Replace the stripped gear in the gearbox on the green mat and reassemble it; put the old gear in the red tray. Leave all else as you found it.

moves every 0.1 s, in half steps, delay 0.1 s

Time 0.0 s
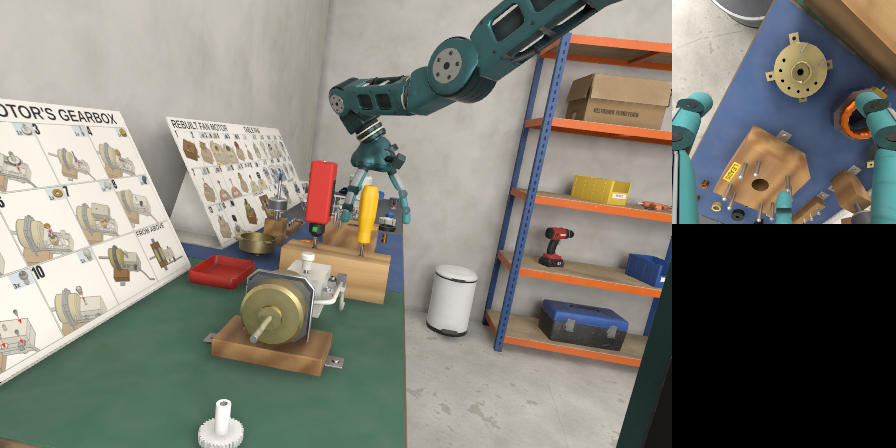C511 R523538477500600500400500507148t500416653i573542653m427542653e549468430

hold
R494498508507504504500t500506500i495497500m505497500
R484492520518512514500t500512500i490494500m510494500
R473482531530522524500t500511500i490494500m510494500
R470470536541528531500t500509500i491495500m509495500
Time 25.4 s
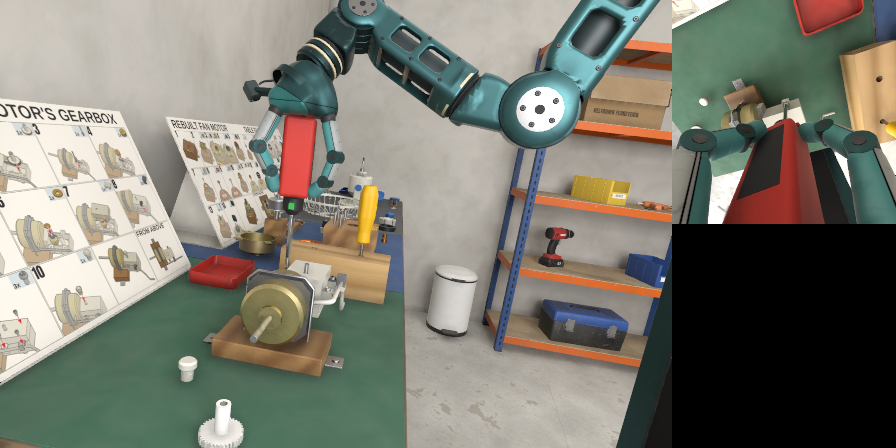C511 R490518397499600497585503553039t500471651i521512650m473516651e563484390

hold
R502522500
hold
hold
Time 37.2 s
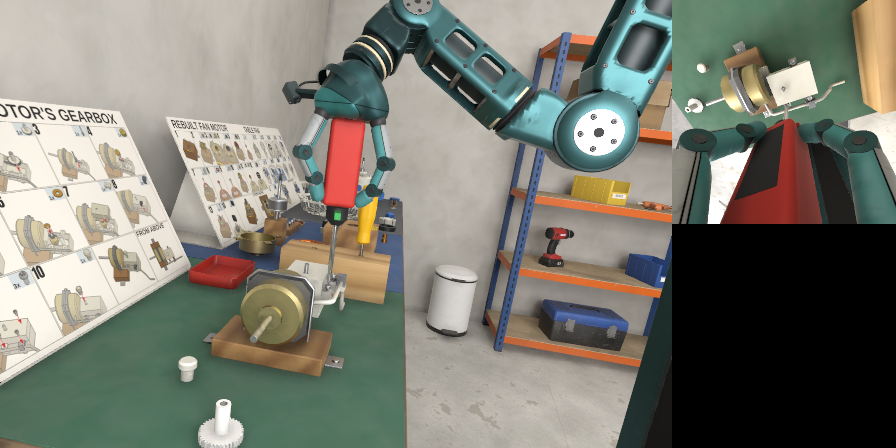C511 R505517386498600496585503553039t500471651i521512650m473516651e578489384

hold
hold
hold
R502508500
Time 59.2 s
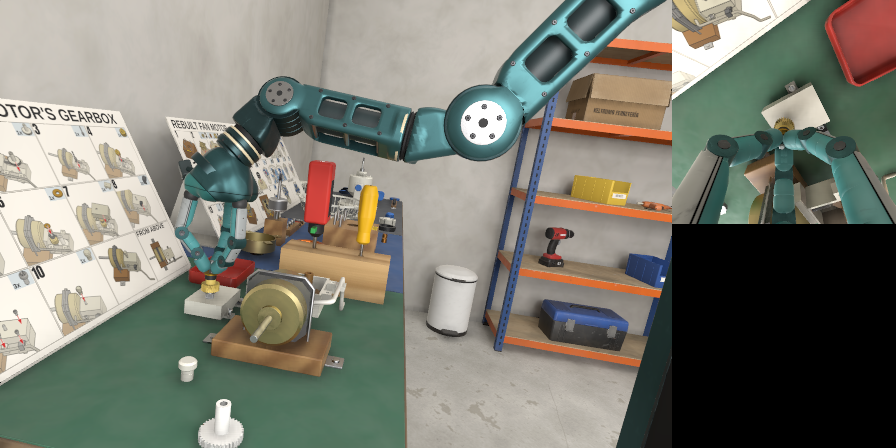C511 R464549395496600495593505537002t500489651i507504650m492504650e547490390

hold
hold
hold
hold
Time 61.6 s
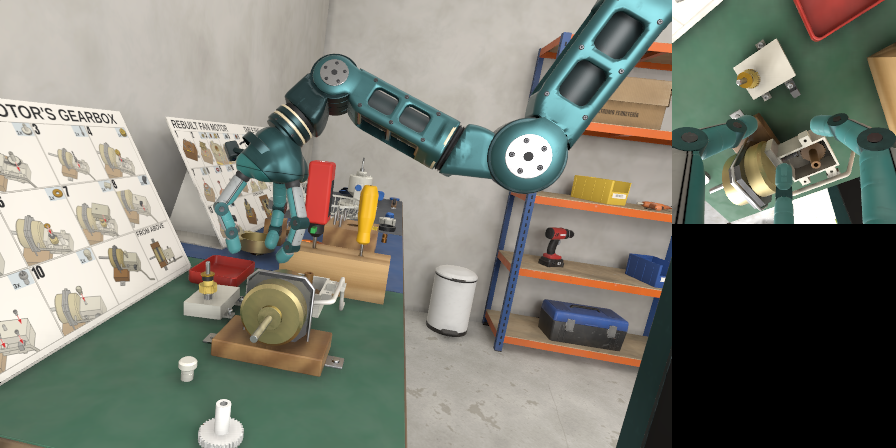C511 R484540395497600498593503537061t500461653i533519652m467519653e564499387

R565520499
R534518498501500498500
R512508499
hold
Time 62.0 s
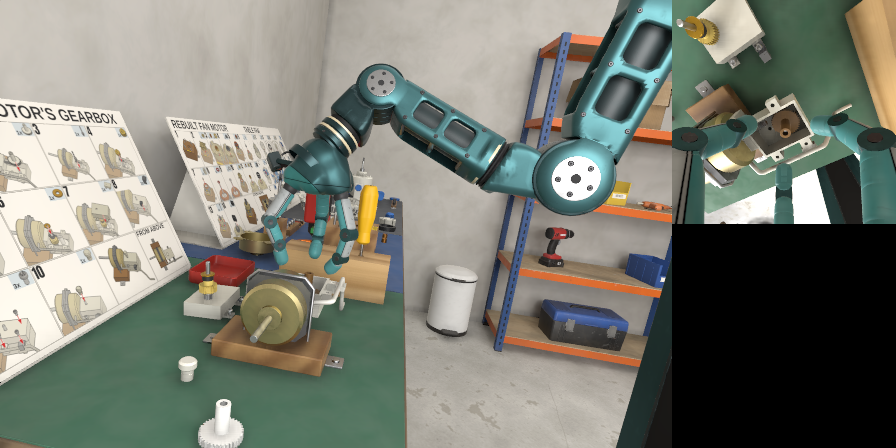C511 R498542395499600500593501537061t500461653i534519652m467519653e577503384

hold
R500510500500500498500t500503500i498499500m503498500
R500520500t500509500i493496500m508496500
R500526500t500512500i490494500m511494500
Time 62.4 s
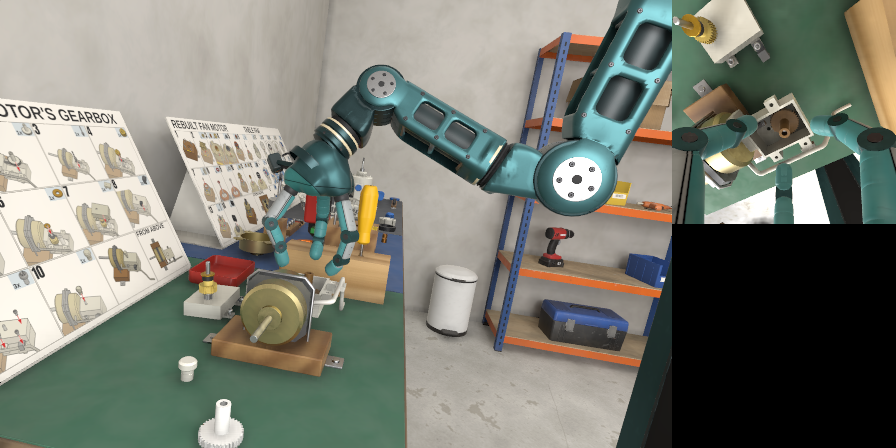C511 R498543395500600500593500537060t500462653i533519652m467519653e576503385

R498524500500498500500t500512500i490494500m511494500
R500518500t500513500i490494500m511494500
R498512500500500500500t500512500i490494500m511493500
R500506500i490494500m507496500
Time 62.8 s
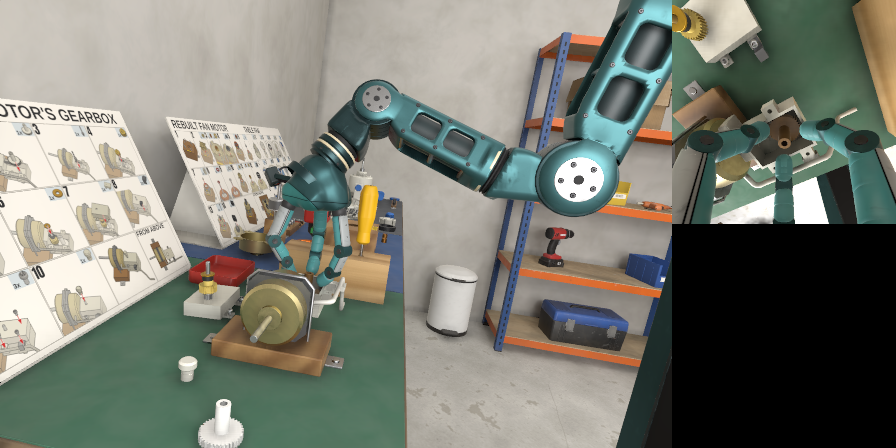C511 R498547395500600500593500538032t500477653i522513652m479512653e577503384

Rt500506500i496498500m506497499
Ri496498500m504498499
Rt500503499i497498499m504498498
Rt500506497i492495496m508495496
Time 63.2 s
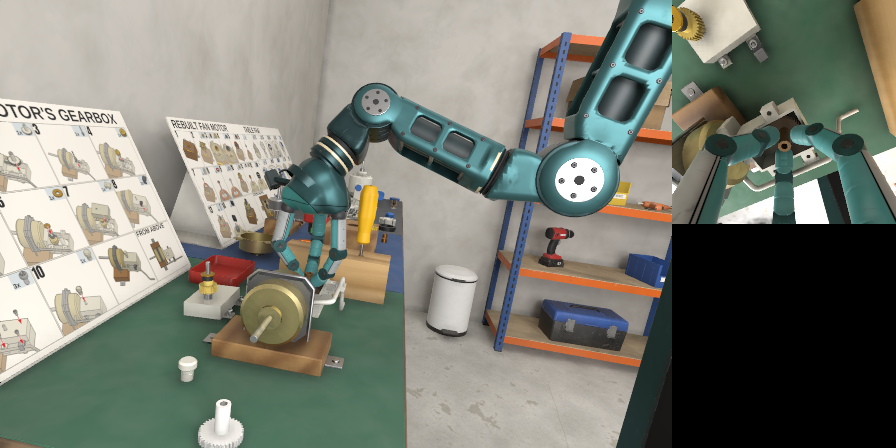C511 R498548395500600500593500537012t500487653i514508652m488507652e577503384

Ri494496497
Rt500503498i496498498m505497498
R500496500t500504498i495497498m506496497
R500482500
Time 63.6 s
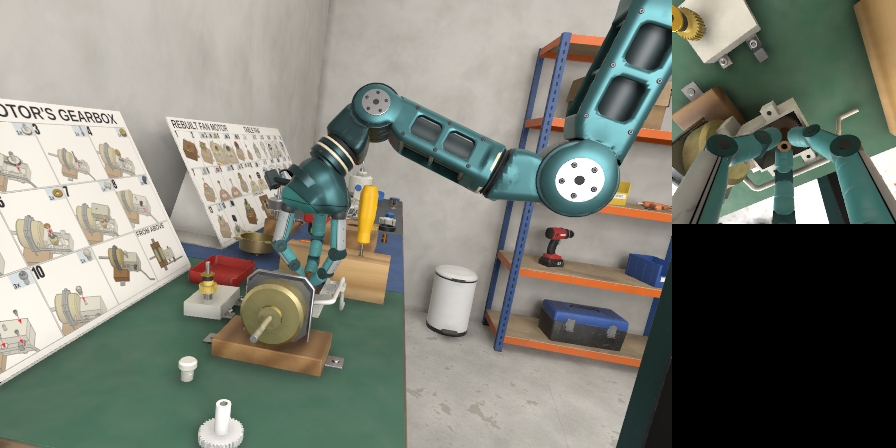C511 R498548395500600500593500537009t500488652i512507652m489506652e577503384

R500468500t500505498i494497497m507496496
R500458500
R497458503
R481464517500506498500
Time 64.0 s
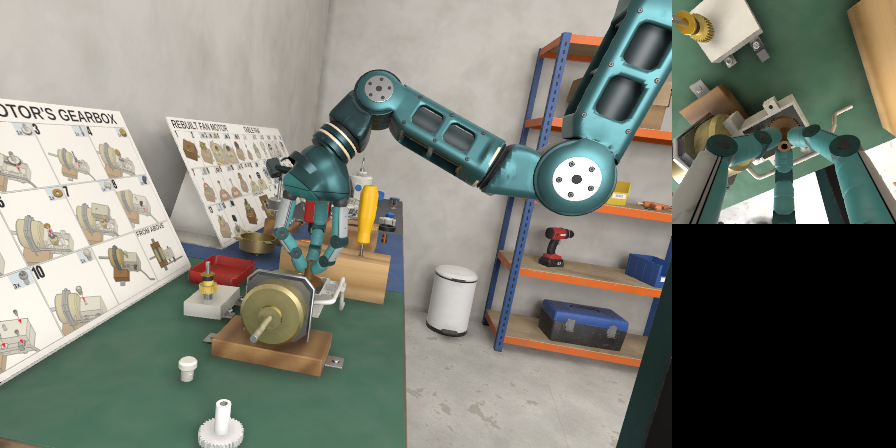C511 R498543395500600500593500537009t500488652i511507652m489506652e576503385

R463474536500514498500
R441490555500522498500
R430508568500528500500
R423522572500530500500i494496497m508495496
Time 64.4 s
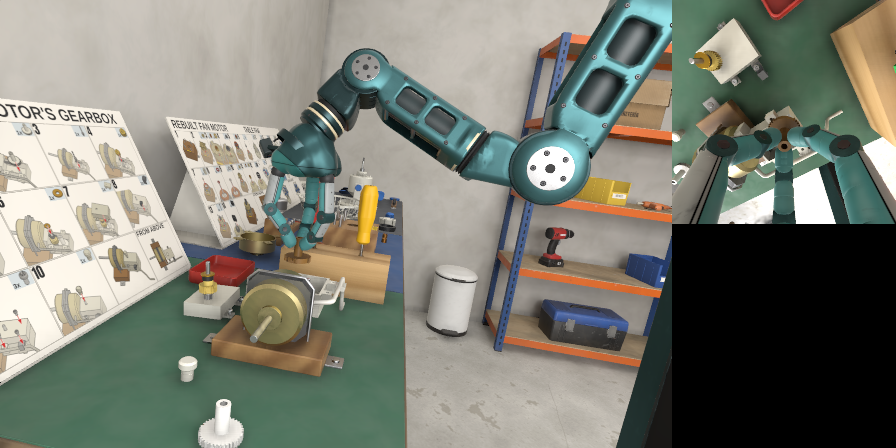C511 R492537401501600500596499529008t500488652i511507652m489506652e568500388

R425528574502530500500t500506497i493496496
R425530572502528500500
R425530572500528502500
R425530572500528502500
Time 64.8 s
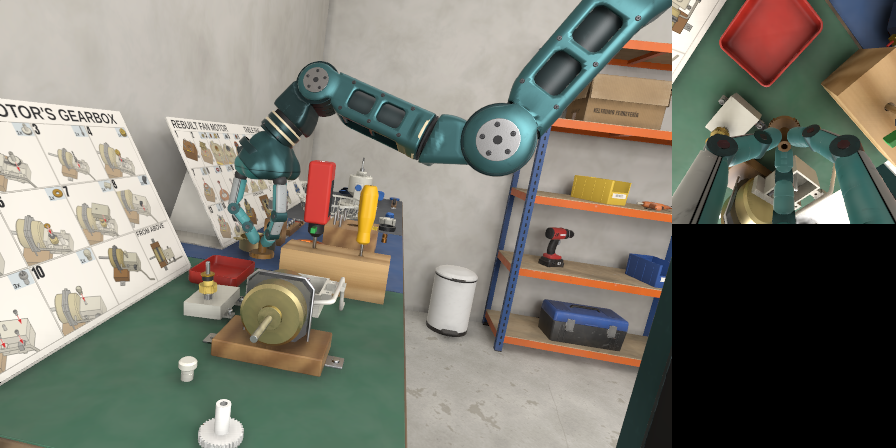C511 R476542416502600499600498509008t500488652i511506651m489506652e554493395

R428530569502528501500
R442532557502522501500
R457532541500516502500
R477524524500510502500
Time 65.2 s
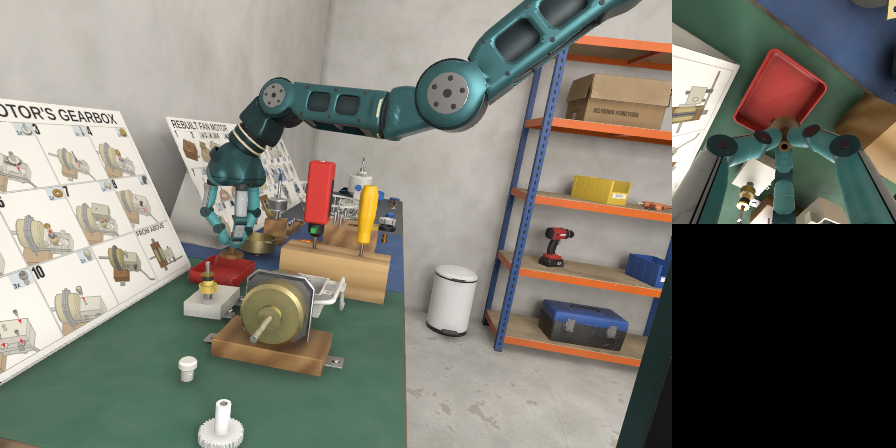C511 R462549430503600499599497490008t500488652i511506651m489506652e538480403

R490510509
hold
hold
R500502500m509494495
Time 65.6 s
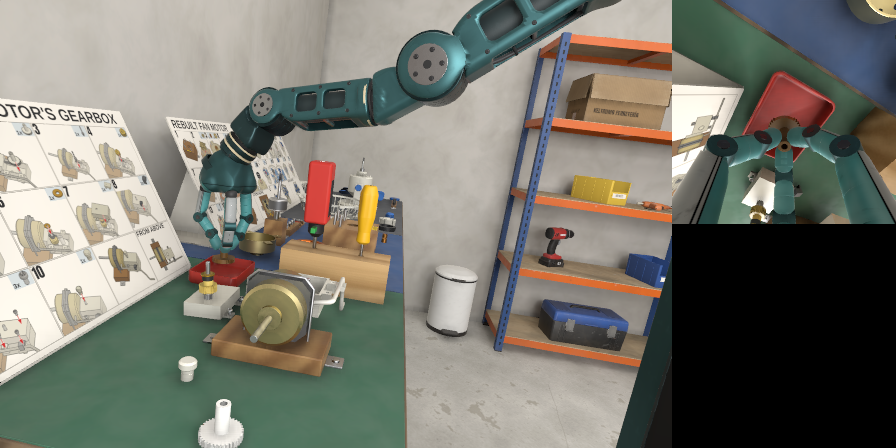C511 R459552433502600499599498486008t500488652i511506651m489506652e533473406

R500504500
R498512500
R500520500
R498524500
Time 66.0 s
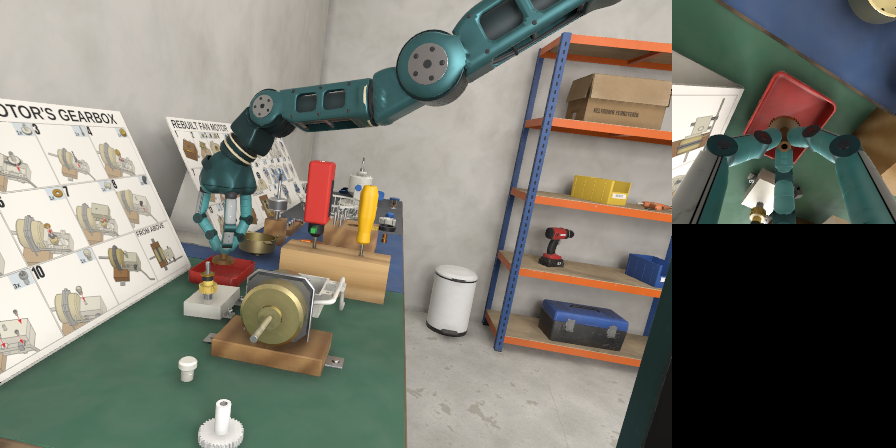C511 R459553433502600499599498486008t500488652i511506651m489506652e532472406

R502522500e466446514
Re474458510
R502506500
hold
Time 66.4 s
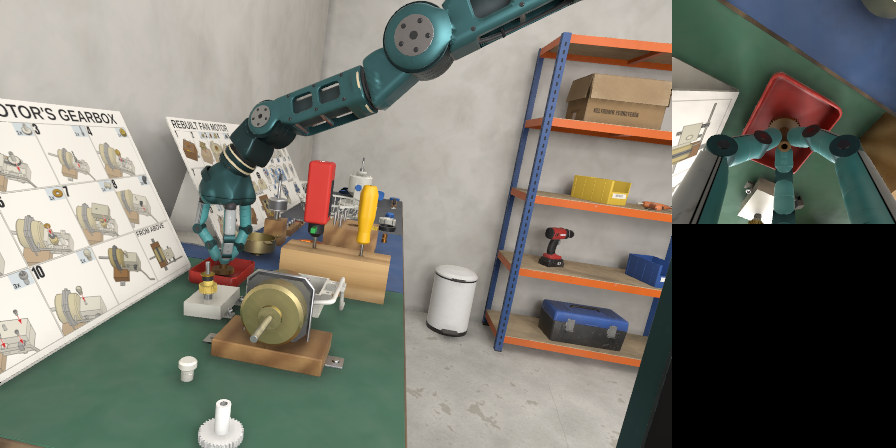C511 R459557432502600499599498486008t500488652i511506651m489506652e527464409

R500500500
hold
hold
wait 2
R502504500
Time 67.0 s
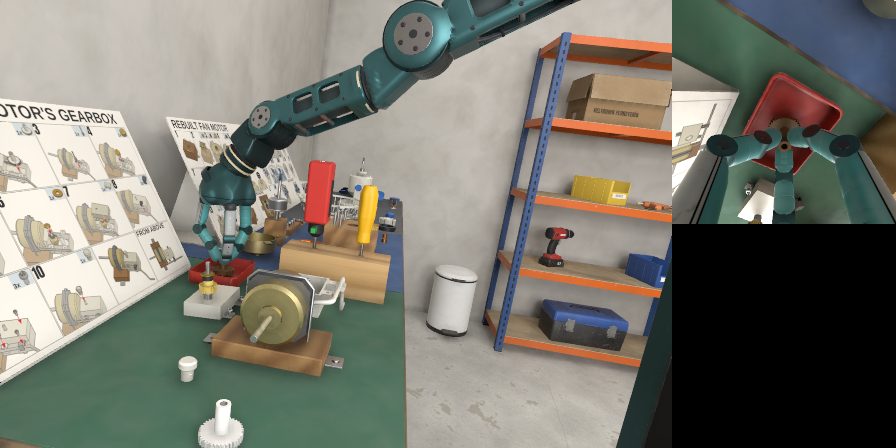C511 R459557432502600499599498486008t500488652i511506651m489506652e527464408

R502508500e496504501
R500512500e496506501
Rt500505498i494496497m508494495
Rm508494495
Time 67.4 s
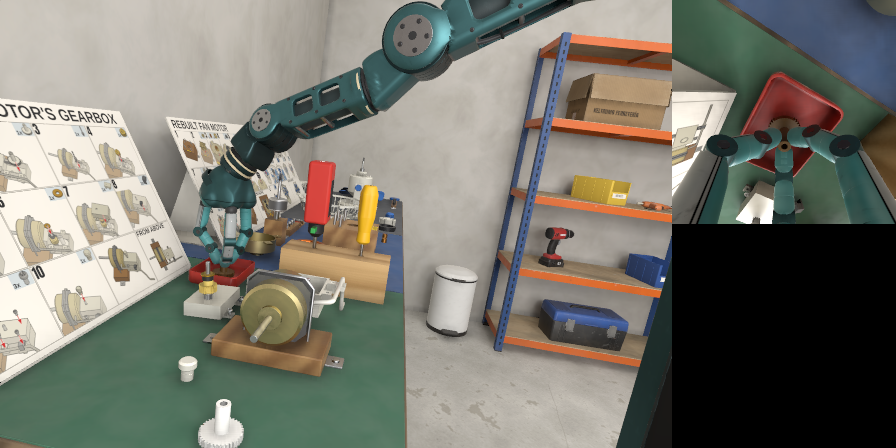C511 R459559432502600499599498486008t500488652i511506651m489506652e527465409

Ri494496497m509493495
Rm508494495
Ri494496497m508494496
Rt500504498i495497497m506495496
Rt500502499i498499499m502498499e507516496
Rt500499500i501500500m499500500e517528492
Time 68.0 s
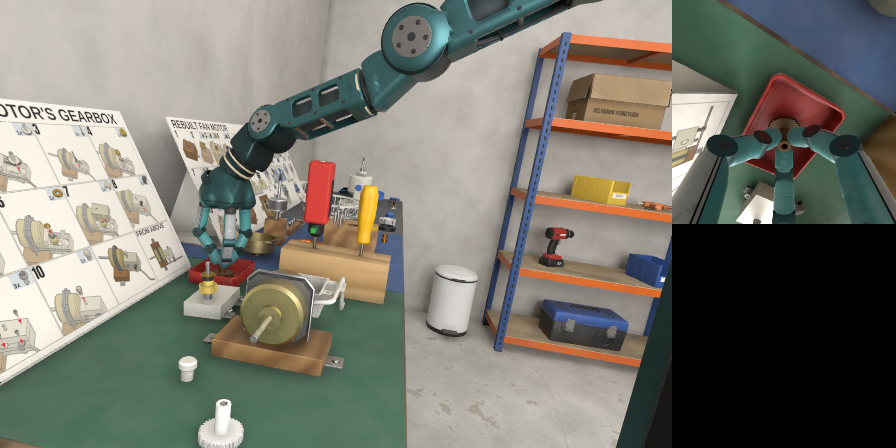C511 R459559432502600499599498486008t500488652i511507651m489506652e527465409

R502500500t500499500
Rt500498500i502501500m499501500
Rt500498500i502501500m498501500
R498498500t500494500i505503500m495503500
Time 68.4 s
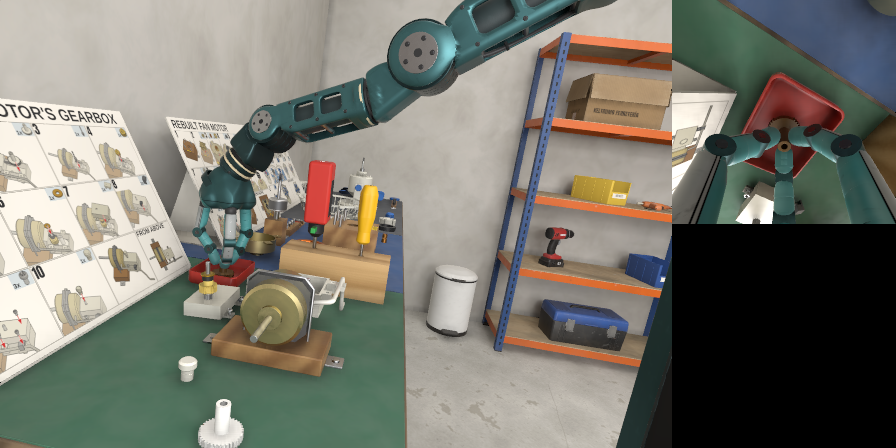C511 R459559432502600499599498486012t500486652i513507652m488507652e530470408

R498488500t500489500i510505500m490506500
R498476499t500485500i514508500m487508500
R502464481500496500500t500483501i516509501m484509501
R502456458500490500500t500485501i513508501m486508501
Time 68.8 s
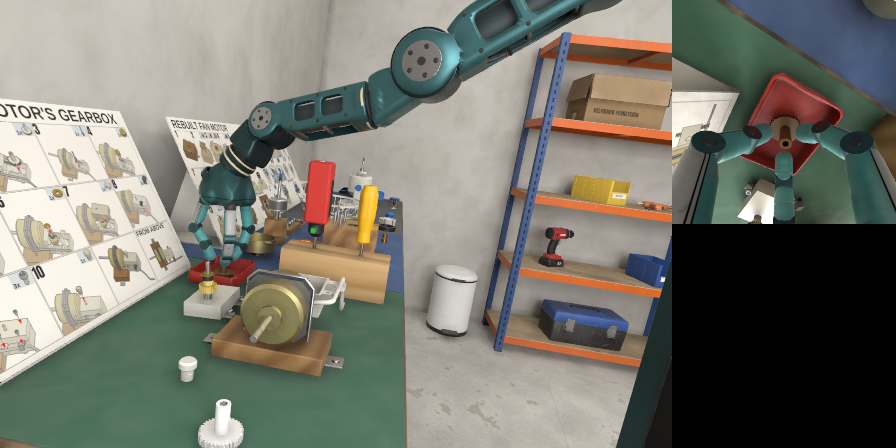C511 R459556432502600499599498486032t500475652i521512652m479512652e532473406

R506456431500482500500t500490500m491505500
R506456412500474500500
R507458402500472500500
R509458401500472500500
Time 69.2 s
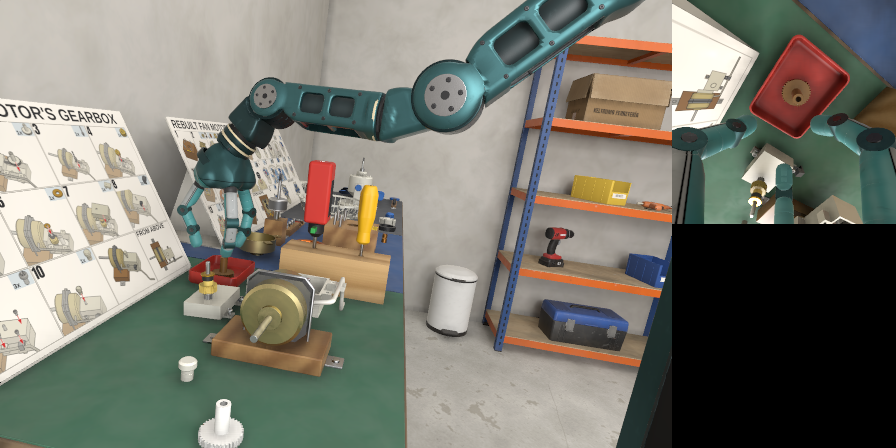C511 R460546418501600499600499500062t500460653i534520653m466520652e540485396

R512466398500470500500
R516474397500470500500
R518480397500470498500
R520482396500470498500
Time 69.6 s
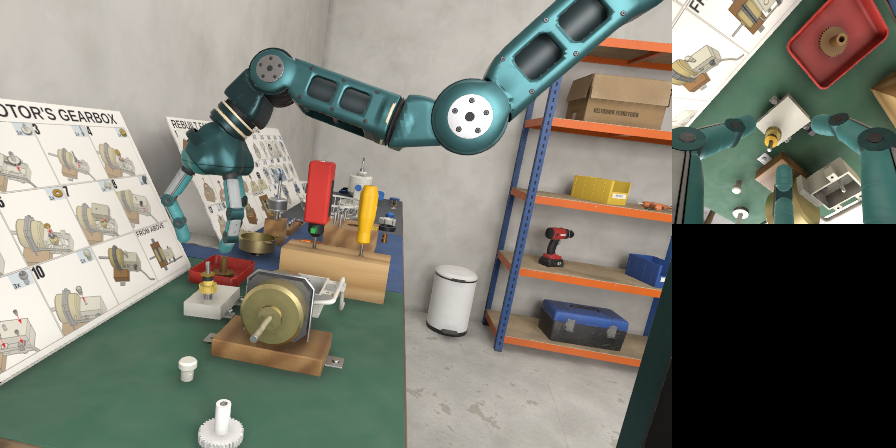C511 R463540397501600500598499521063t500460652i534520653m466520652e545490388

R522482396498468500500
R527484397498470500500
R529492398498470500500
R531502400500470498500
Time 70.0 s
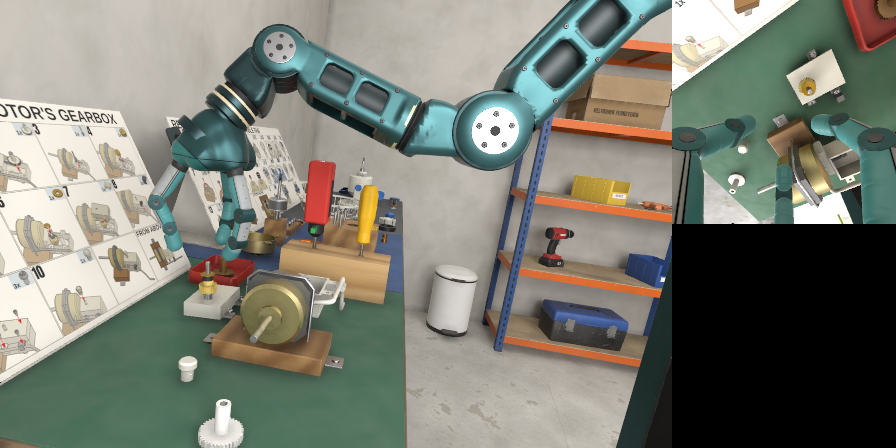C511 R467537378500600500592500539063t500460652i534520653m466520652e548493382

R534516401500470498500
R534526401500470500500
R537536405498470500500
R540538408498472500500
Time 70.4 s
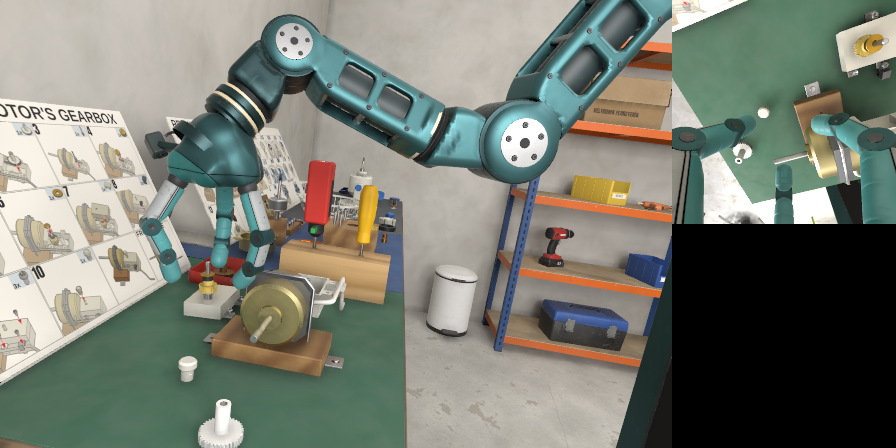C511 R474539358501600501582499558063t500460652i534520653m466520652e552495375

R542540410498472500500
R542540412500472500500
R536540428500478500500
R526538446498484500500
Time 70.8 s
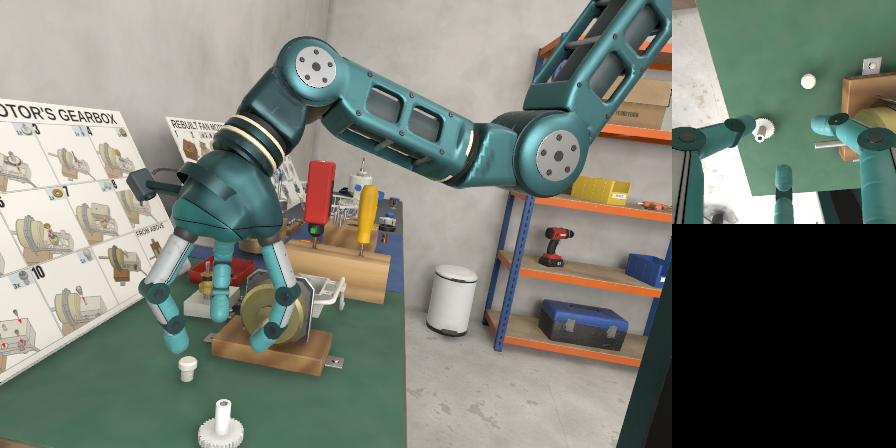C511 R482547339500600501568499573063t500460652i534520653m466520652e557497369

R514524472498490500500
R506510490
hold
hold
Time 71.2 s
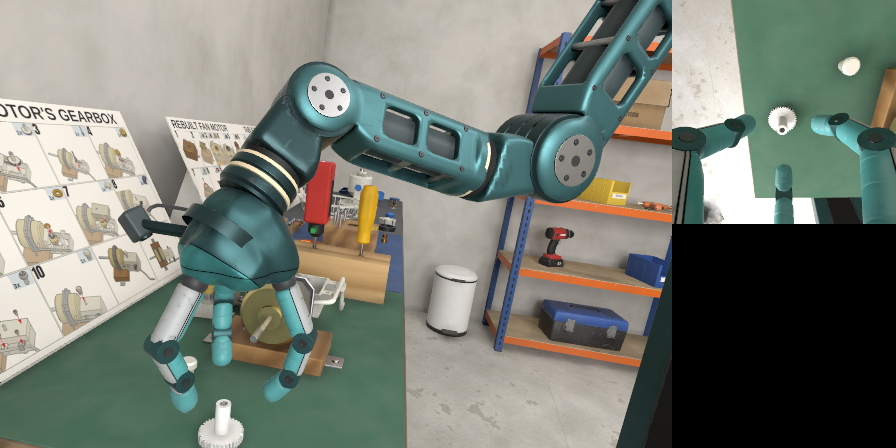C511 R485552332500600501562499578063t500460652i534520653m466520652e559498367

R498510499t500502500i498499500m502499500
R498522499t500508500i493496500m507496500
R498528499498500500500t500512500i490494500m510494500
R498526499t500512500i489494500m510494500
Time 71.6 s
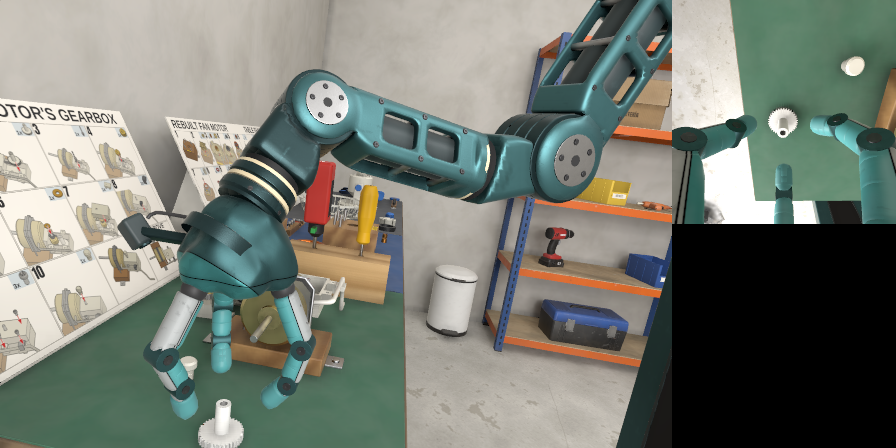C511 R485555332500600500562500578058t500462652i532519653m468519652e558498367

R498520500t500512500i489494500m510494500
R498512500t500512500i489494500m510494500
R500506500500500500500t500512500i489494500m510494500
Rt500502499i497498499m503499499
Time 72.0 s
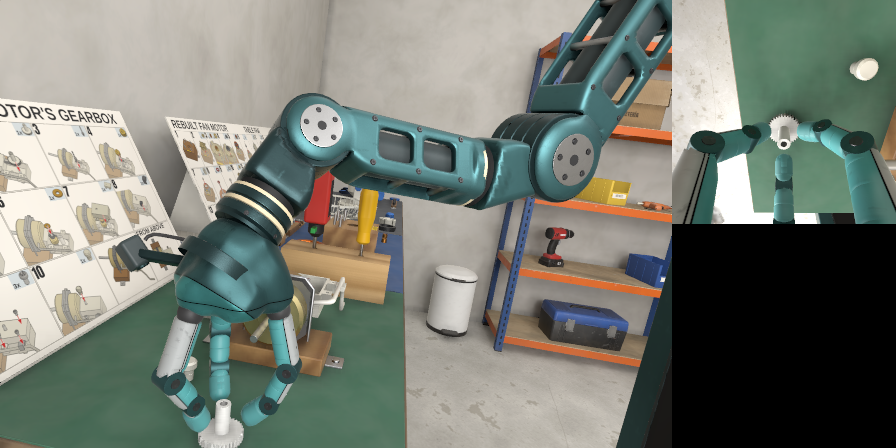C511 R485559331500600500562500578028t500478653i519511653m480512653e558498367

Rt500505498i492496497m507496497
Rt500503500i497498500m504498500
Rt500503500i497498499m503498499
Rt500504498i494496497m506497497
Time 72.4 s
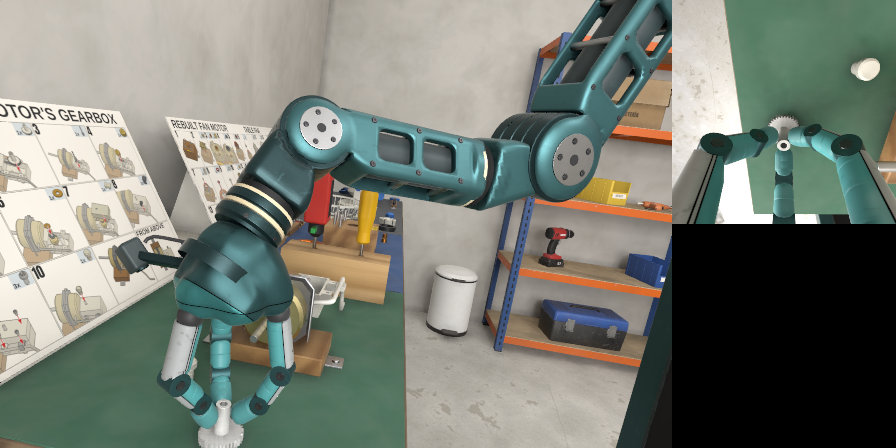C511 R485559331500600500562500578012t500486651i511507651m487507651e558498367

R500500500t500507496i490495494m509495494
R500498500t500505497i494496496m506497497
R500492500t500505498i493496496m506496497
R500482502t500506498
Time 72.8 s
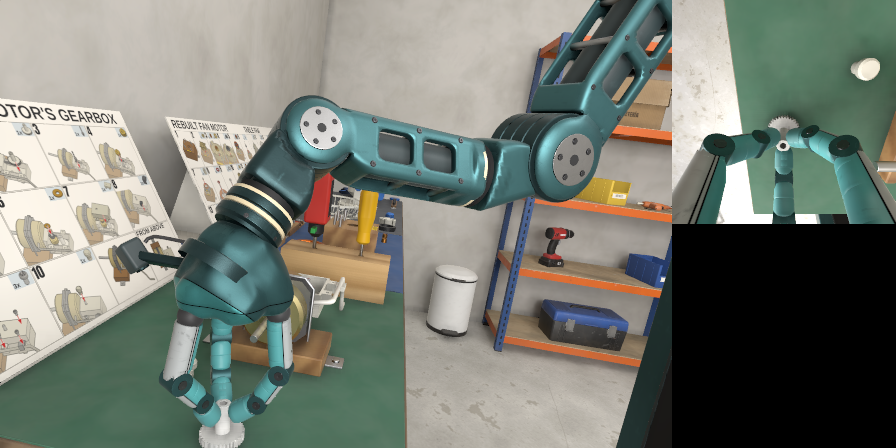C511 R485559331500600500562500578008t500487651i510506651m489506650e558498367

R503462514500504500500m507496497
R505442528500508500500t500506497i492495496
R508424543500510500500
R511414555500512498500t500507496i491494495m509495495
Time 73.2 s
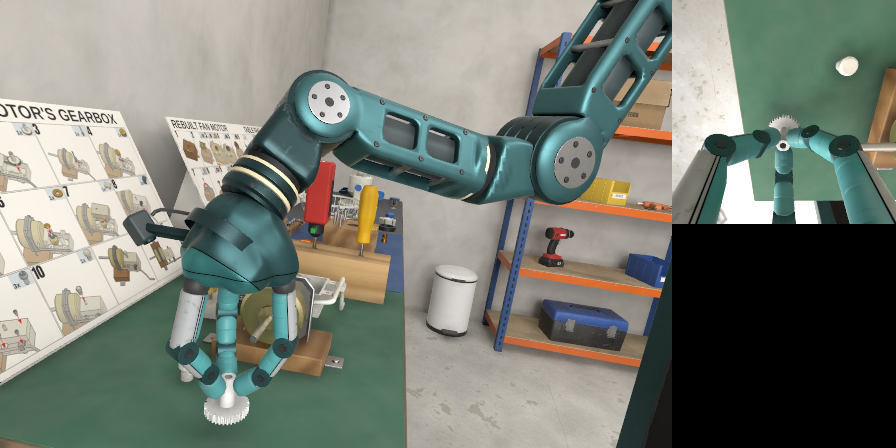C511 R485552334500600500564501577008t500487651i510506651m489506651e560499368

R514420569500516498500t500508496i489494494m510494494
R518432582501520498500
R520444592501522498500
R519450596502522500500
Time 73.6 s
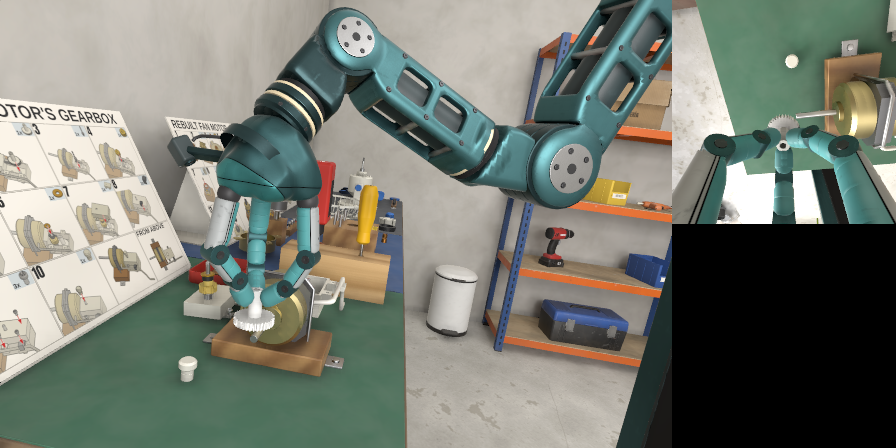C511 R488536347500600499572501569008t500487651i510506651m489506651e562500373

R521464602502524500500
R521480606501526498500
R522494608501526498500
R522506608502524500500
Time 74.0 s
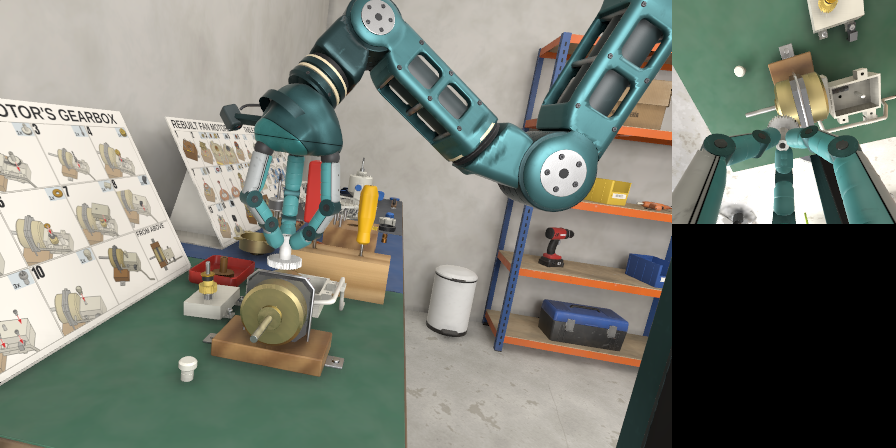C511 R493528370500600499584501554007t500487651i509505651m490506650e567502381

R521526602502524500500
R520546590502522500500
R514554569502516500500
R510550549502512500500
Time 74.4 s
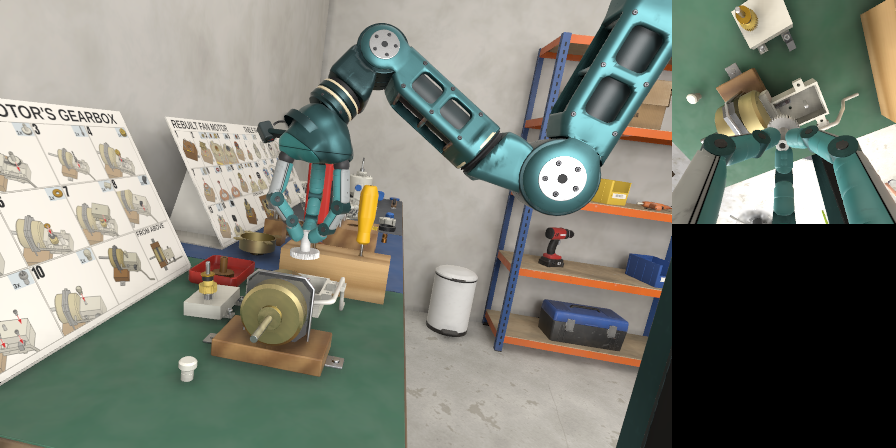C511 R497533388500600499591500542007t500487651i509505651m490506650e572503384

R506532525
hold
hold
R500500500
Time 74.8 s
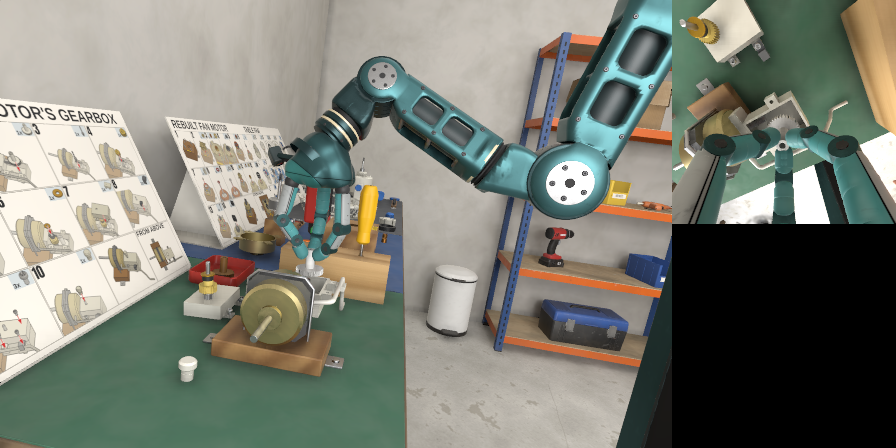C511 R499540395500600500593500537007t500487651i509505651m490506650e575504385

hold
R500502502497500503500t500509495i491494494m508494495
R500504502495500503500
R500514502
